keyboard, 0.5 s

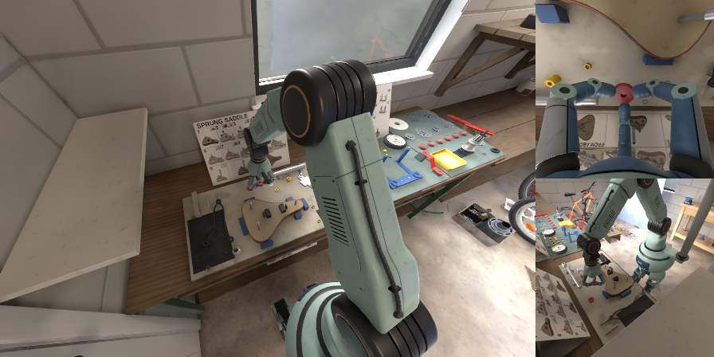R -35 616 478, 0 100 1, -99 0 14, 25, tips 0 -22 132, 17 10 132, -17 10 132. Base. Head -22 51. Camera 709, 0 77 63, 100 0 0

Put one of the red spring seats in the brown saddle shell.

> a1 r38 s115 x15
